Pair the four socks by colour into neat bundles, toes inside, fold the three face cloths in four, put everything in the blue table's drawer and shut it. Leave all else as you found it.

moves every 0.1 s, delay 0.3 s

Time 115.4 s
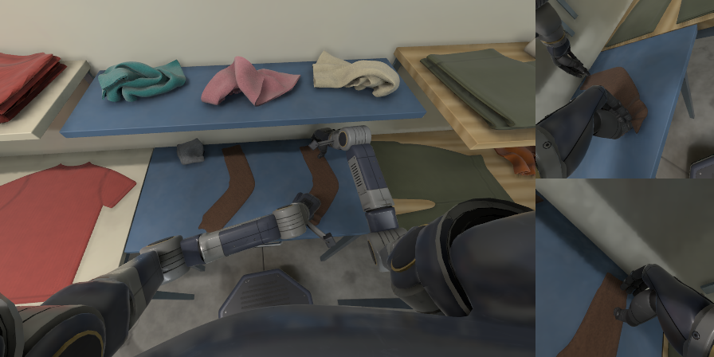C558 R550655377499600507476493597036t515521625i521572626m504572626r488573621l472575609e575626276 L535664312503600504441505420000t513462625i519450625m505451625r488453621l472451609e442625270 E490558

L500503499
hold
L500502499
hold
hold
hold
hold
L500502500
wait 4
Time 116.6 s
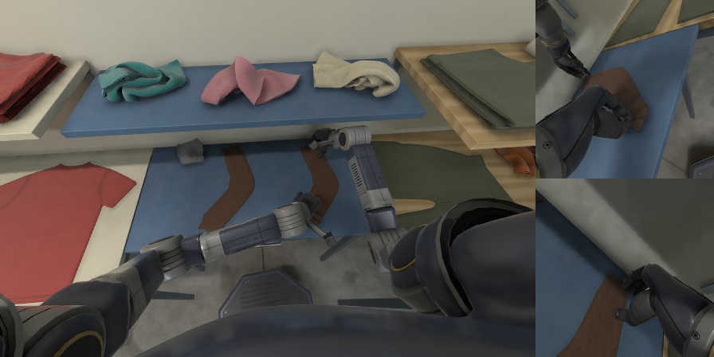C558 R550655377499600507476493597036t515521625i521572626m504572626r488573621l472575609e575626276 L535664313503600504441505420000t515462625i522451625m508451626r488453621l472451609e442625271 E490558

L499501499
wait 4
Rt500497500i500503500m500503500r500503500l500503500 Lt505461479i497519490m497510494r499498501l500499500
R499500500 L500499499t502479491i498504498m496498498r499490502l496490502
R498501501l500502500 L500497500t500510499i500481501m497479500r498474502l497474502
R498501503499500500500 L500495501t501527500i500468501m498465502r498466500l500467500
R497501503 L500494501t501534500i500466499m499471500r500474499
R497501503499500500500 L500493501500499500500t500523500i500481498m500485499r502488498l503489498
R497502504 L500493500t500508499m500496498r502495499l502495499
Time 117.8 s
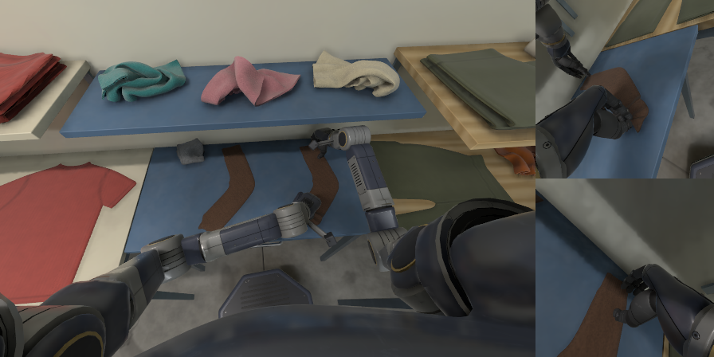C558 R550655377499600507476493597041t515519625i521575626m504575626r487576621l472578609e575626276 L535663313503600504441505419000t514459623i521446626m505445625r487443623l469441611e442624271 E490558

R497502504499500500500 L501495500i500501500
R497501503 L501497501t500499500
R497501504499500499500 L501497502499500500500
R497502504 L501498502
R497503504499501500500 L502499503
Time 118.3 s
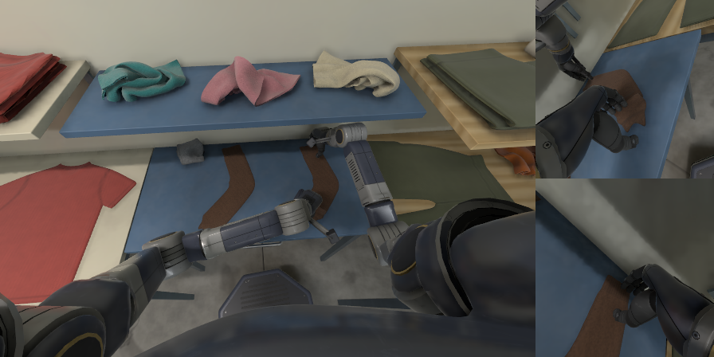C558 R549656380498600504476495597041t515519625i521575626m504575626r487576621l472578609e576624279 L536660313503600504442505419059t515490624i521416625m504417625r487416622l472415610e443624273 E490558

R497502505499501500500 L503500503
R496501505498501499500 L503499504
R496502504499502499500 L503499504500500501500
R498502503499502500500 L502499503
R498502502 L501500502
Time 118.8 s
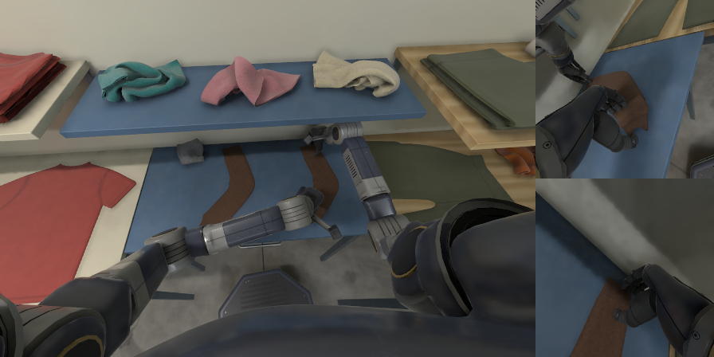C558 R548658383499600502477498597041t515519625i521575626m504575626r487576621l472578609e576622283 L537660315503600503442504419058t515490624i521417625m504417625r487416622l472414610e444622275 E490558

R499503501500501500500
R499503499 L500501500
R499503498 L500502499
R499504499 L499504499
R499505499 L499506499
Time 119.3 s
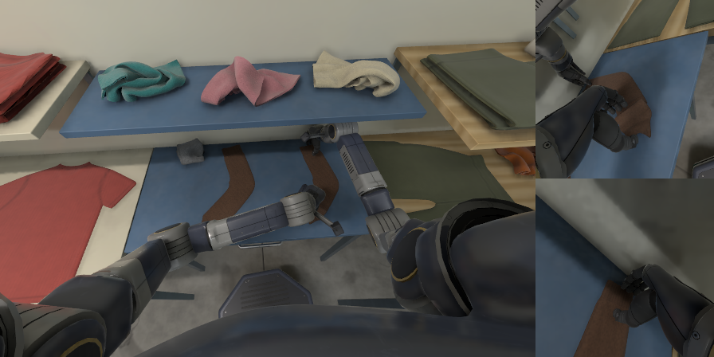C558 R547660385499600500479500598041t515519625i521575626m504575626r487576621l472578609e575621286 L538660317501600502442503419058t515490624i521417625m504417625r487416622l472414610e446621277 E490558

R499504499 L499507499
R499503499 L499506499
R499502499 L499504499
L499502499
R500500499
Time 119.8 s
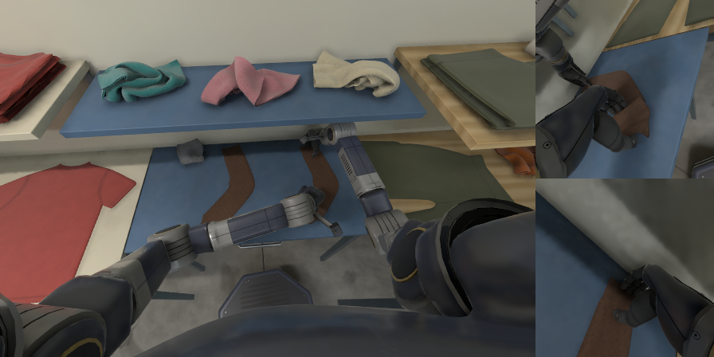C558 R546662385500600500480500598041t515519625i521575626m504575626r487576621l472578609e575622285 L539662317502600502442503419058t515490624i521417625m504417625r487416622l472414610e446622276 E490558

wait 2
R499499499
hold
R499500499 L500501499
R499501499 L500502499m500500501
R499502499
R500502499 L499503499
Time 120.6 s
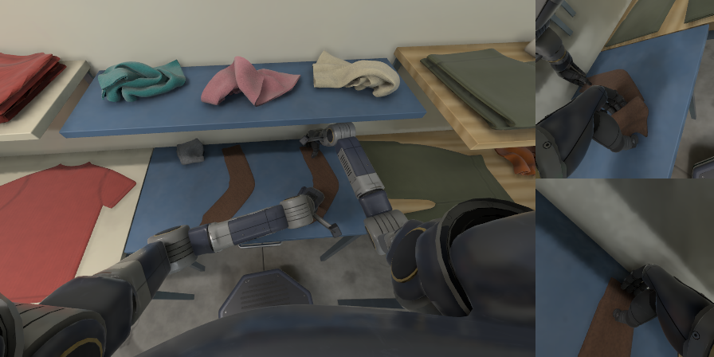C558 R546663385500600500480500598041t515519625i521575626m504575626r487576621l472578609e575622285 L538664317502600503442503419058t515490624i521416625m504416625r487416622l472414610e446622275 E490558

R500503499 Lt500500501
Rt501500500
L499504499
hold
R499503498
Ri501500500m500501500
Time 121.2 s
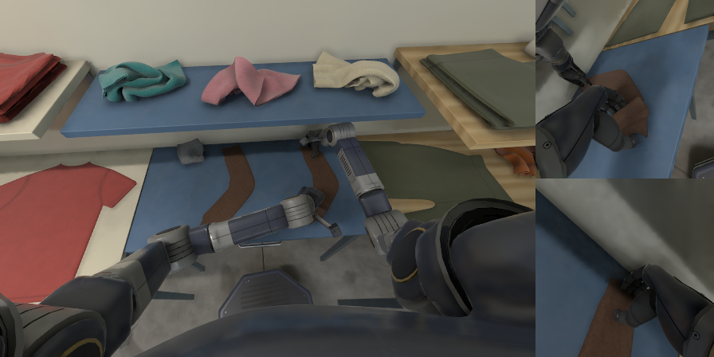C558 R547664385500600501480499598042t515518625i521575625m504575625r487576621l472578609e575622285 L539664318502600503442503419058t515490625i521417625m504417626r487416622l472414610e446622276 E490558

Lm500500499
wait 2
Rt501501500i500499500m501500500l500499500 Li500501500r500501500
Rt501505500i500495500m500495500r500496500l500495500 L499504499t500496500i500505500m500505501r500505500l500504500
R500503497 L500504499
R500503496t500505500i500495500m500495500r500496500l500495500 L500503500i500505500r500505500
R500504496t500505500i500495500m500495500r500496500l500495500 Li500505500m500505500r500505500l500503500
R500504496t500505500i500495500m500495500r500496500l500495500 L500503501i500505500m500506500r500505500l500503500
R500504496t500505500i500495500m500495500r500496500l500495500 Lt500496500i500505500r500505500l500503500
